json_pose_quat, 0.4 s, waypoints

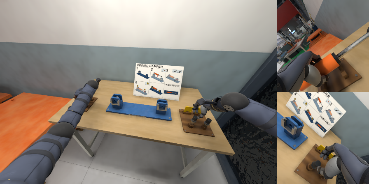R 507 -338 135, 0 0 -100, 100 -6 0, 30, tips 15 24 124, 24 69 125, 7 69 125, -10 40 66, -22 39 60. L 701 460 71, 10 23 -97, -19 -95 -25, 26, tips 18 -25 124, 21 -68 125, 4 -66 125, -12 -68 121, -28 -73 109. Head 1 37. Camera 142 4 568, 80 2 -60, 2 -100 0
{"right": {"position": [0.507, -0.338, 0.135], "rotation": [0.002, -0.729, -0.684, 0.000], "gripper": 0.030, "thumb": [0.015, 0.024, 0.124], "index": [0.024, 0.069, 0.125], "middle": [0.007, 0.069, 0.125], "ring": [-0.010, 0.040, 0.066], "little": [-0.022, 0.039, 0.060]}, "left": {"position": [0.701, 0.460, 0.071], "rotation": [0.122, -0.986, 0.103, -0.036], "gripper": 0.026, "thumb": [0.018, -0.025, 0.124], "index": [0.021, -0.068, 0.125], "middle": [0.004, -0.066, 0.125], "ring": [-0.012, -0.068, 0.121], "little": [-0.028, -0.073, 0.109]}, "head": [0.023, 0.645]}

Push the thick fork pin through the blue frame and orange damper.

{"right": {"position": [0.504, -0.338, 0.136], "rotation": [0.001, -0.729, -0.685, -0.002], "middle": [0.006, 0.069, 0.125], "little": [-0.021, 0.039, 0.060]}, "left": {"position": [0.650, 0.447, 0.144], "rotation": [0.116, -0.962, 0.240, -0.055], "gripper": 0.011, "thumb": [0.019, -0.055, 0.113], "index": [0.021, -0.050, 0.120], "middle": [0.004, -0.059, 0.123], "ring": [-0.012, -0.065, 0.120], "little": [-0.028, -0.072, 0.109]}}
